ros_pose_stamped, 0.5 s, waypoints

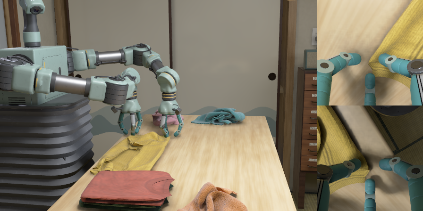R 360 187 842, 0 0 -100, -42 91 0, 34, tips 0 -25 147, 22 12 146, -22 13 147. L 529 192 837, 0 -1 -100, -42 -91 0, 33, tips 0 24 146, 21 -12 146, -22 -13 147. Base. Camera 811 -1388 1290, -20 96 -20, 98 20 -3
right_pose: {position: {x: 0.3597, y: 0.1873, z: 0.8422}, orientation: {x: -0.218, y: 0.976, z: 0.001, w: 0.001}}
right_gripper: {position: 0.0339}
right_thumb: {thumb_x: 0.0000, thumb_y: -0.0249, thumb_z: 0.1468}
right_index: {index_x: 0.0218, index_y: 0.0123, index_z: 0.1464}
right_middle: {middle_x: -0.0215, middle_y: 0.0126, middle_z: 0.1466}
left_pose: {position: {x: 0.5292, y: 0.1918, z: 0.8372}, orientation: {x: 0.976, y: -0.216, z: 0.001, w: 0.003}}
left_gripper: {position: 0.0333}
left_thumb: {thumb_x: 0.0000, thumb_y: 0.0239, thumb_z: 0.1465}
left_index: {index_x: 0.0213, index_y: -0.0124, index_z: 0.1462}
left_middle: {middle_x: -0.0220, middle_y: -0.0127, middle_z: 0.1466}
base: {forward: 0.0000, left: 0.0000, turn_left: 0.000}

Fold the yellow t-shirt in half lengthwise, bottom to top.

right_pose: {position: {x: 0.3601, y: 0.1875, z: 0.8382}, orientation: {x: -0.218, y: 0.976, z: 0.001, w: 0.001}}
right_gripper: {position: 0.0309}
right_thumb: {thumb_x: 0.0000, thumb_y: -0.0227, thumb_z: 0.1457}
right_index: {index_x: 0.0198, index_y: 0.0113, index_z: 0.1454}
right_middle: {middle_x: -0.0195, middle_y: 0.0116, middle_z: 0.1456}
left_pose: {position: {x: 0.5293, y: 0.1922, z: 0.8342}, orientation: {x: 0.977, y: -0.215, z: 0.001, w: 0.001}}
left_gripper: {position: 0.0315}
left_thumb: {thumb_x: 0.0000, thumb_y: 0.0228, thumb_z: 0.1461}
left_index: {index_x: 0.0203, index_y: -0.0114, index_z: 0.1462}
left_middle: {middle_x: -0.0200, middle_y: -0.0117, middle_z: 0.1456}
